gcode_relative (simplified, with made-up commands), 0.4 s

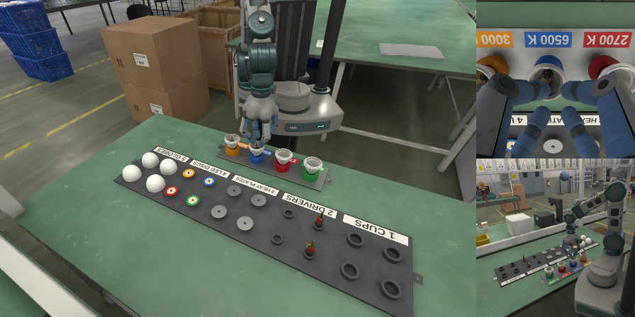R 292 -165 107, 0 0 -100, 97 23 0, 26, tips 0 -22 158, 22 0 157, 0 22 158, -22 0 157. Base. Camera 926 -264 575, -75 3 -66, 7 100 -3

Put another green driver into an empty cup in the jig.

G91 G1 X82.4 Y35.9 Z11.2 A0.0 B0.0 C0.0 S26.3
M100 (thumb) 0.0 1.1 0.1
M100 (index) -1.2 0.0 -0.1
